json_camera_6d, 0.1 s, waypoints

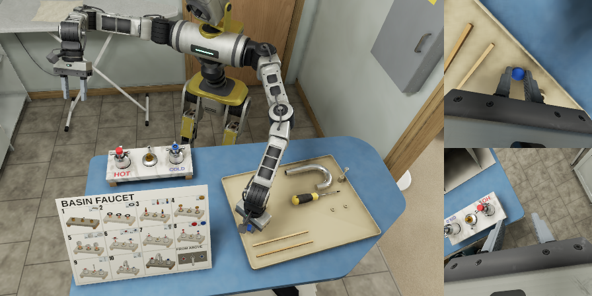R -507 -179 1091, -10 93 36, -99 -12 4, 50. L 96 275 1106, -5 64 76, -73 -54 41, 23. Base. Camera 1040, 5 -64 -76
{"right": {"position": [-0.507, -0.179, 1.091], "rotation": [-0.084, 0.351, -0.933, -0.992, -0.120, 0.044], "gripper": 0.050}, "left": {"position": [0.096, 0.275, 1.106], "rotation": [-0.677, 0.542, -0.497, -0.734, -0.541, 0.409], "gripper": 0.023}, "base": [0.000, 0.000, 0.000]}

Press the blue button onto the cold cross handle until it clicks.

{"right": {"position": [-0.507, -0.179, 1.091], "rotation": [-0.082, 0.351, -0.933, -0.992, -0.119, 0.043], "gripper": 0.050}, "left": {"position": [0.093, 0.222, 1.054], "rotation": [-0.676, 0.544, -0.497, -0.736, -0.540, 0.409], "gripper": 0.015}, "base": [0.000, 0.000, 0.000]}
